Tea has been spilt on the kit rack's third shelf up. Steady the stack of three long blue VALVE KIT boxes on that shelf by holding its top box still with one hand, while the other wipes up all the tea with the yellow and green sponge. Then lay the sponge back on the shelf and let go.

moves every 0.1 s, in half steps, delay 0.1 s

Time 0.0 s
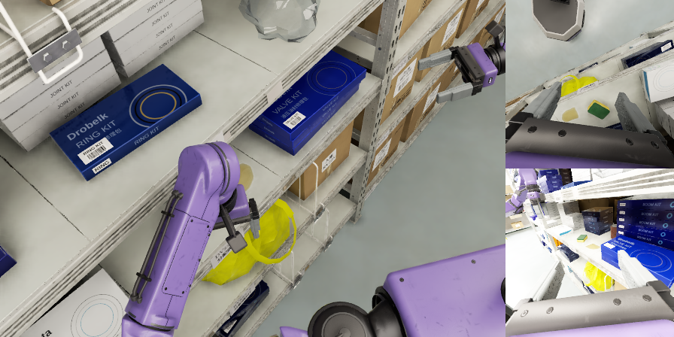C554 R586692442403518481480495598094e671648382 L475692347500600500403500478094e450672275

hold
R497502501 L500504500499502502500
R492504503500504500500 L502508501498508504500
R482508509499508497500 L503520504496516509500
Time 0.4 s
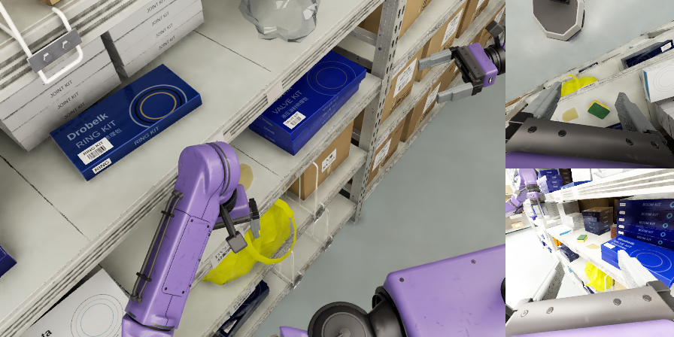C554 R586692442403518481480495598094e671648382 L475692347500600500403500478094e450672275

R469514518498514495500 L503534508491528514500
R453522528497520492500 L503550512487540523500
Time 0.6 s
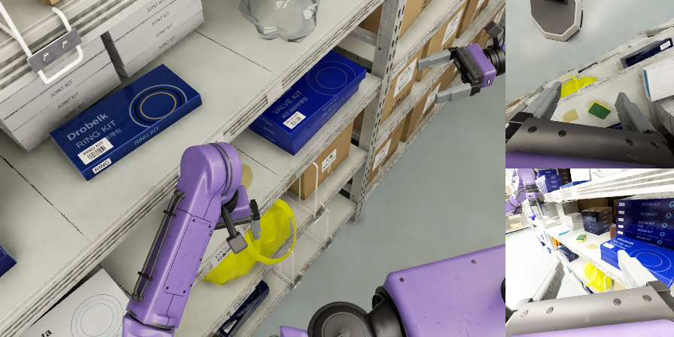C554 R585693442403518482481495598094e671648383 L475693347498600499402498481094e450672275

R440532537495526491500 L503566517483552530500
R425540546495532491500 L499574524480560532500
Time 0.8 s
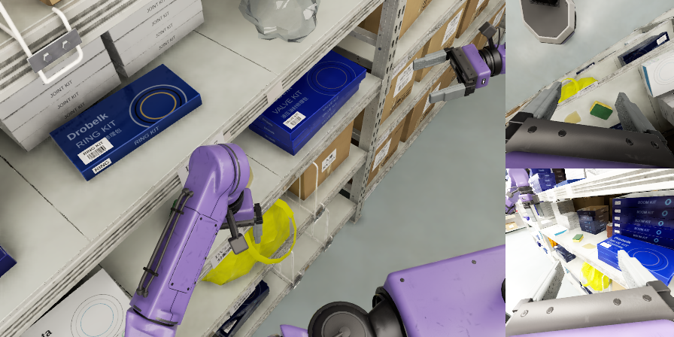C554 R582694444403520487485496599094e669648383 L475696348493600496401493490094e449672277

R417544553495538491500 L495578529479566534500
R409548556494540488500 L487576536477570533500
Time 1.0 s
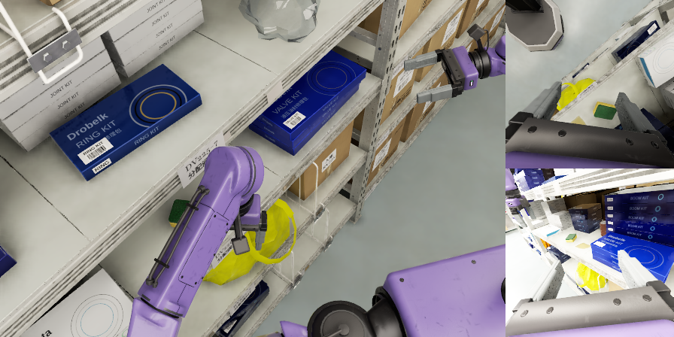C554 R576697447403522494493497600094e666647384 L475702349484598493401484506094e449672281

R406550557494542488477 L479574543476570531500
R403550558494542488500 L471568550474570530500
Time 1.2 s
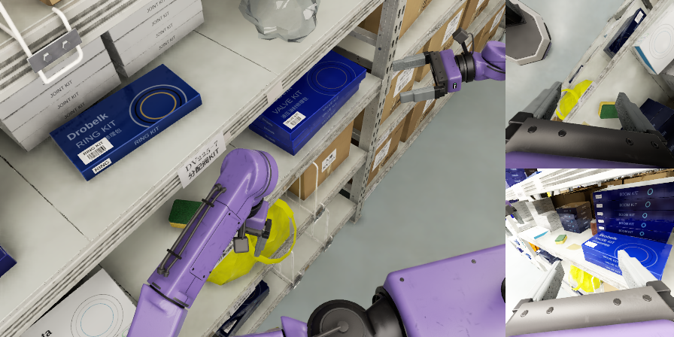C554 R569700451403524504503499600094e662648386 L474708352473596491406476525094e448673286

R403550558494544488460 L463564558473570529500
R403548558495544491476 L456560563473568529500
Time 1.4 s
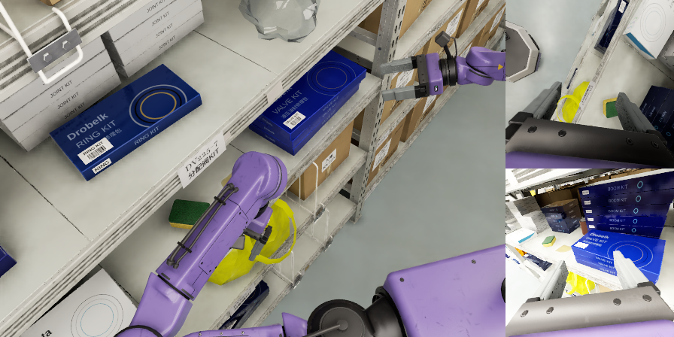C554 R562704456405527514514500599071e656649388 L472714355464593490415472545094e447675291

R402548555495542491470 L452556568470568530500
R403548553495540493500 L447550572469566532500
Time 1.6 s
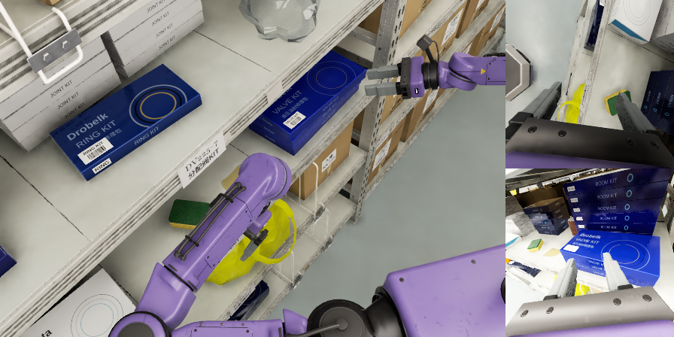C554 R554708460408530524526501597047e651650390 L469719360455589491428470562094e447676296

R402548550492540489476 L444546575466566533500
R403546549490542489500 L443542577466564533500
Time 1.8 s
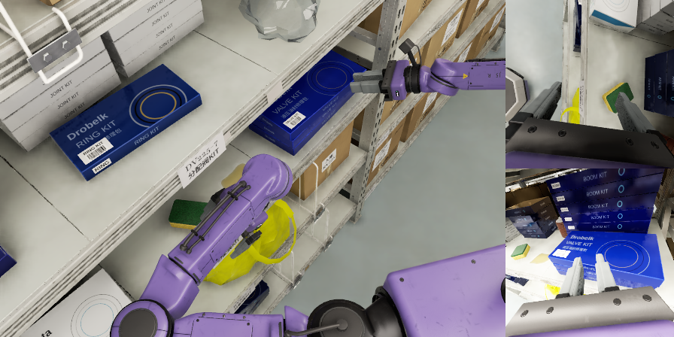C554 R546712464412532533536501593024e645654392 L465723366446584492443471576094e447678301

R404544547488542483500 L442538579466564533500
R409538541488544483500e397552501 L442536579468564534500
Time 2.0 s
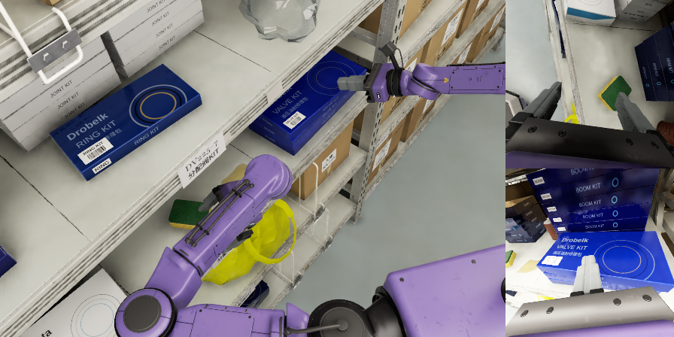C554 R538716468417536542546502589000e638658393 L461727372438578494460474588094e448679305

R420532537489542481500e402558495 L444534579468564534500e510522534
R434524530490542484500e416556490 L446532574469558532500
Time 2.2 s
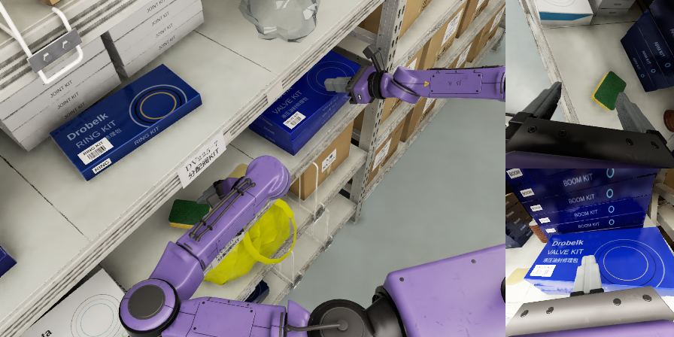C554 R531719471424542549555503583000e629661393 L456730378431572499478480596094e449679309

R452518526494536486500 L454526567472550526500
R466514519496530489500 L465520554479540521500
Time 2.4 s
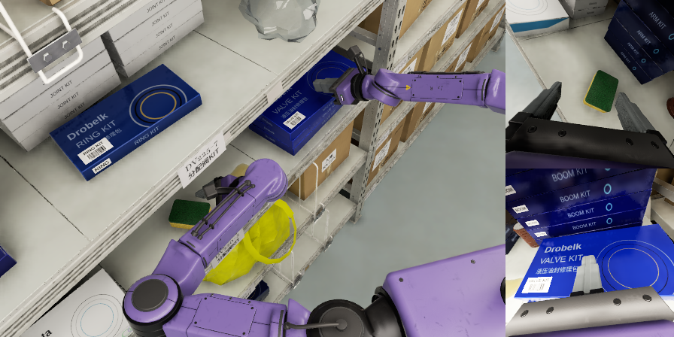C554 R525722474432546557565502576000e622666392 L451733384425566505496488599094e449681311

R476506513499522493500 L475514537486528515500
L485506522493518510500
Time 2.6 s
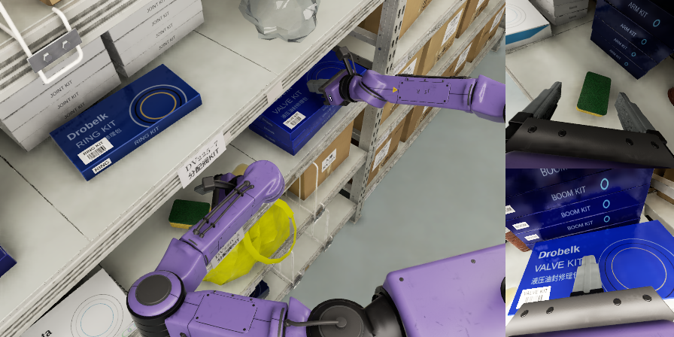C554 R522723475439550561571501570000e617668391 L448735389422561509508496600094e450682313

hold
L497500505499504502500
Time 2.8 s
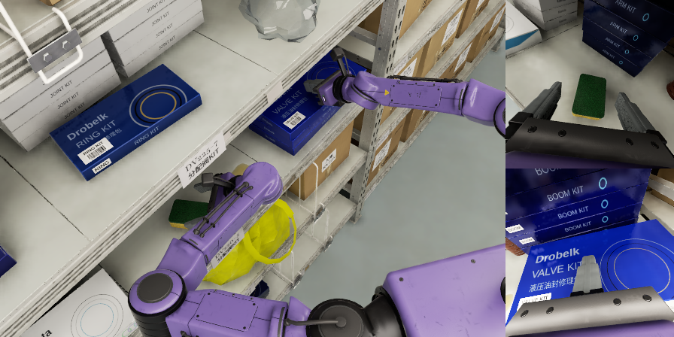C554 R520724476442551564574500567000e613669390 L447736391420559512515499599094e450683313

R502500501500502500500
R500500500
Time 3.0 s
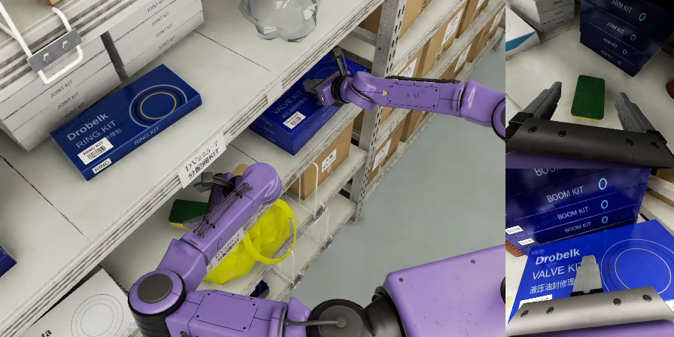C554 R520723476443551565575500566000e613669390 L446735391420558513516500599094e450683313

hold
hold
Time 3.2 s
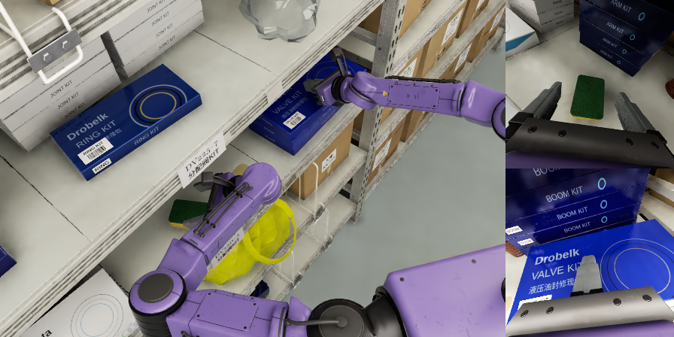C554 R520724476443551565575500566000e612669389 L446736392420558513517500599094e450683313

R500500500
R502504501
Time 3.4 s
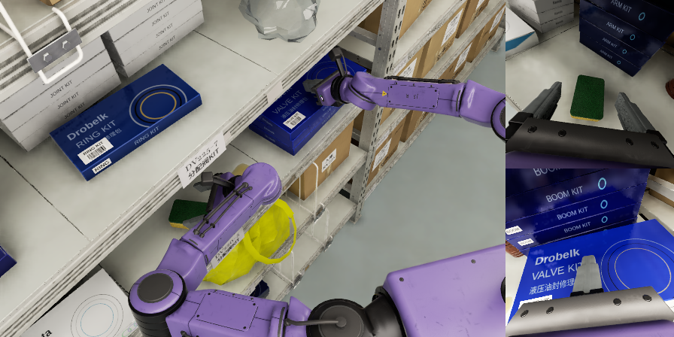C554 R520724476444551565575500566000e612669389 L446736392420559514517500599094e450683313

R500510500
R500514500
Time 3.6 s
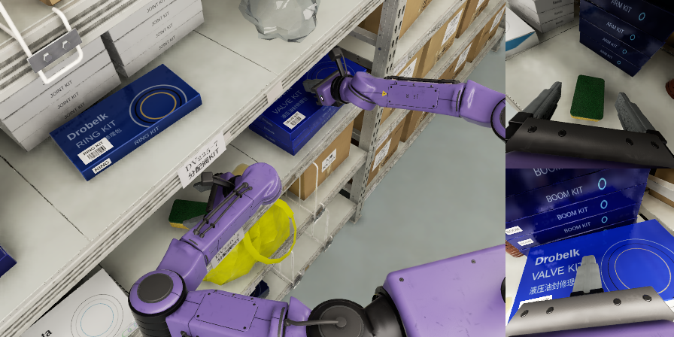C554 R520724476444551565575500566000e612669389 L446736392420559514517500599094e450683313

R500514500
R500514500
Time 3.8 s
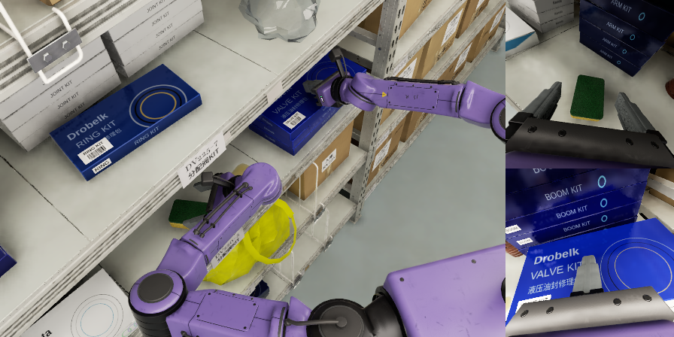C554 R520725476443551565575500566000e612670389 L446736392420559514517500599094e450683313

R500512500
R500512500
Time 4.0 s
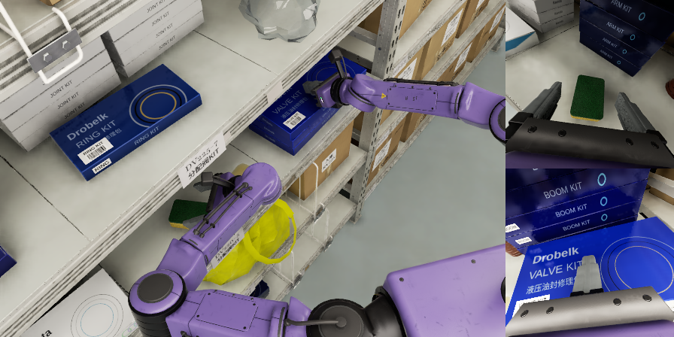C554 R520725476443551565575500566000e612671389 L446736391420559514517500599094e450683313

L500500500
hold
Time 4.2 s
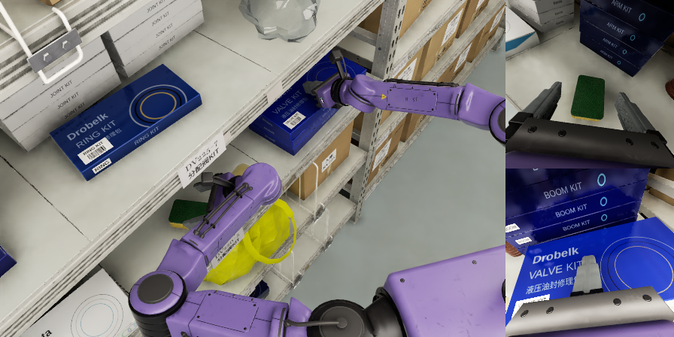C554 R520725476443550565575500566000e612671389 L446735391420558514517500599094e450683313

hold
L494506504
